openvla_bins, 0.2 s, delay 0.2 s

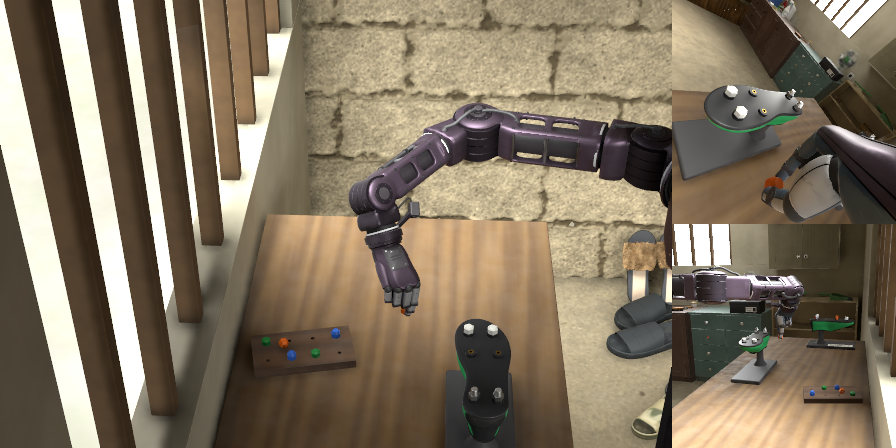R 119 143 1937, 3 81 59, 42 52 -74, 3, tips 18 28 104, 13 50 105, 6 37 53, -8 36 47, -18 35 43. Base. Camera 1451, -3 -81 -59

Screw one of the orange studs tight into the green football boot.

149 133 113 127 83 96 0 128 128 128 128 128 128 128 128 128 128 128 128 128 128 128 128 128 128
